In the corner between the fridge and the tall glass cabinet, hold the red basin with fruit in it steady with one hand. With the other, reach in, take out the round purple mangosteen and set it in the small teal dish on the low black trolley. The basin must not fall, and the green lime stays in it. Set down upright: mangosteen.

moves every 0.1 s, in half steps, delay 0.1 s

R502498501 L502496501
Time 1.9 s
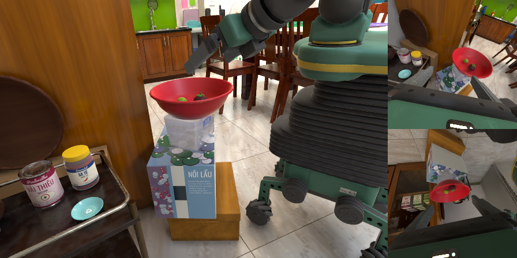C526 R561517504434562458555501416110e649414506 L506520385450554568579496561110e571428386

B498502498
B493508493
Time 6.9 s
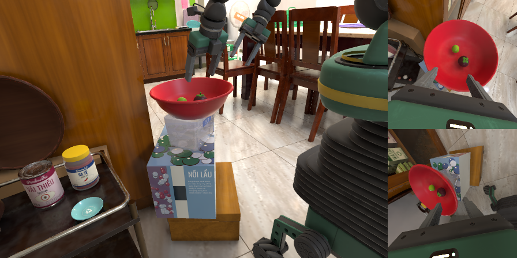C526 R541538484450581469584554506062e622444453 L501541441478590538584498555084e557421378

R471526524524470504500 L518532573486492495500
R471528521525470503500 L517536570491494496497
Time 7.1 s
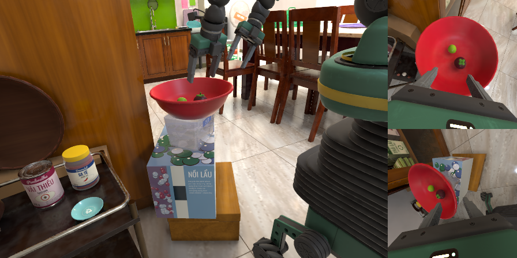C526 R538541487453583470582554520062e619449455 L503545449479592532582499557084e559424389

R466536518522472503500 L511538558494496498500
R463540515518476503500 L505534542
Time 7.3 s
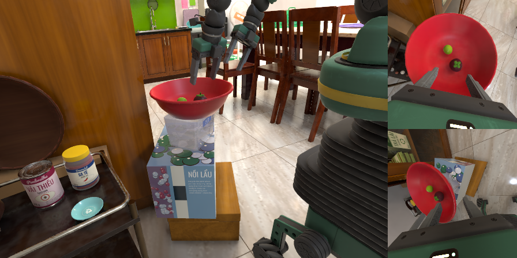C526 R535545489455585472578552534062e616454456 L504549456480594528581500559081e560429398

R470536508512486501500 L500526524500498500500
R481526499506496502500 L499516512
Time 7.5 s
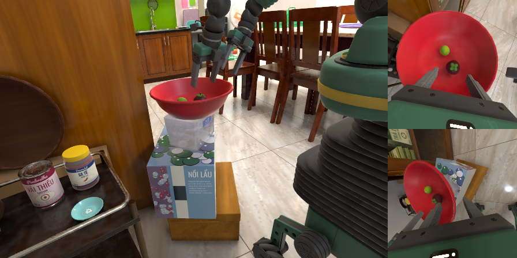C526 R531550490457586473575551543062e613460457 L504553460479594527580500560081e560433404

R492512497503500502500 L499504504
hold
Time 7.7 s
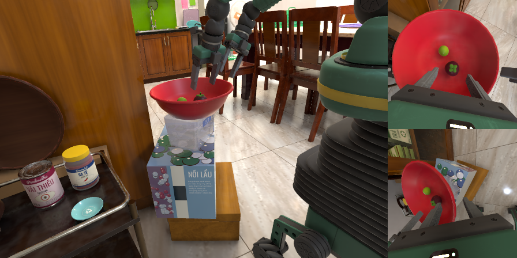C526 R529553490457587474574550545062e611464457 L504554462479594527580500560081e559435405

hold
hold
hold
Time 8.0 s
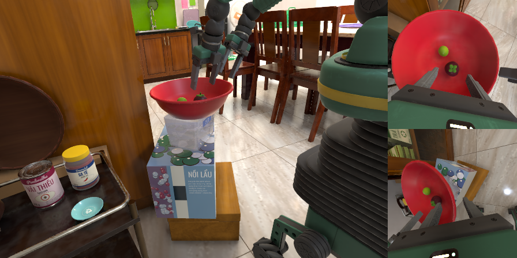C526 R529552490457586474574550545062e611464457 L504554462479594527580500560081e559435405

hold
R504494498 L504494498
hold
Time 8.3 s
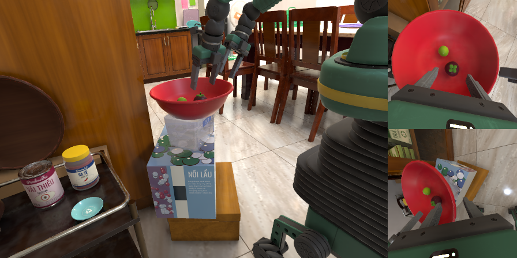C526 R529552490457586474574550545062e611463457 L504554461479594527580500560081e559435405

hold
R503496499
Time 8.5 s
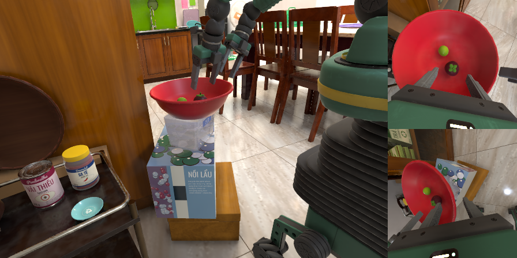C526 R529552490457586474574550545062e611463457 L504554461479594527580500560081e559434405

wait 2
R499504497
R495512494500500500481
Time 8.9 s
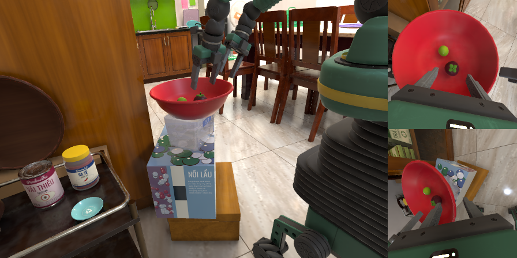C526 R529552490457586474574550545062e611463457 L504554461479594527580500560081e559434405

R487526491
R482536487500500500469
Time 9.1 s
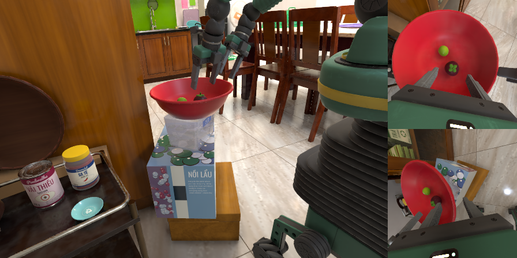C526 R528554490457587474574550545059e610464457 L504554461479594527580500560081e559434405

R481540485
R483536486
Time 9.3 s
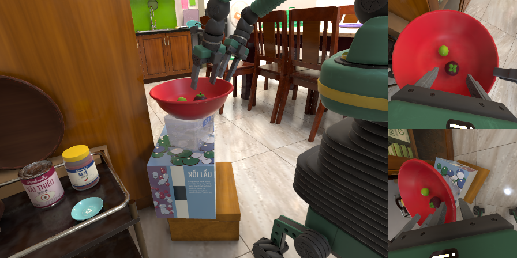C526 R526558489457587474574550545030e609468457 L504554461479594527580500560081e559434405

R487524491500500500500
R492516494
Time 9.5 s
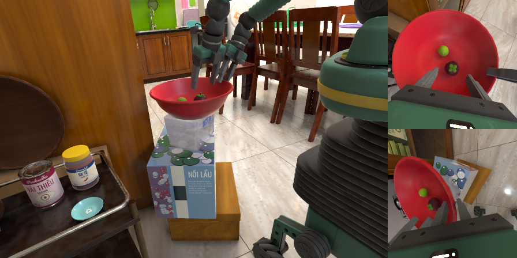C526 R524562487457587474574550545028e607471457 L504554461479594527580500560081e559434405

hold
hold
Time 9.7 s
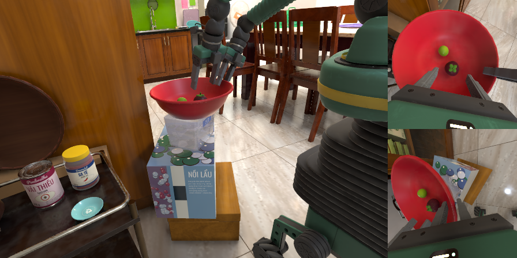C526 R523564487458587474574550545028e607474457 L504554461479594527580500560081e559434405

R501496498
R501496498502500501482
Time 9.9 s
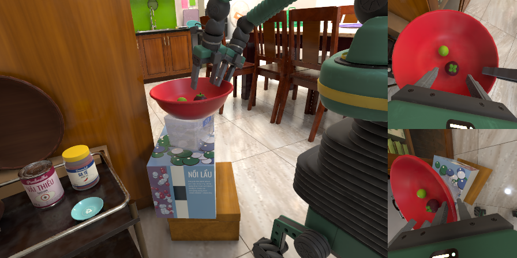C526 R523564487458587474574550545028e607474457 L504554461479594527580500560081e559434405

hold
hold
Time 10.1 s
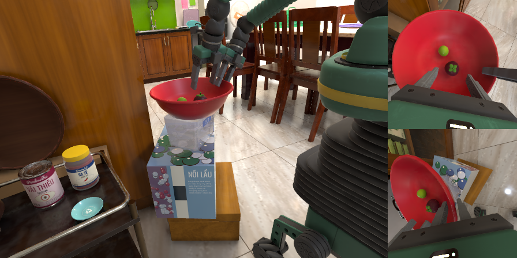C526 R523565487457587474574550545025e607474457 L504554461479594527580500560081e559434405

hold
hold
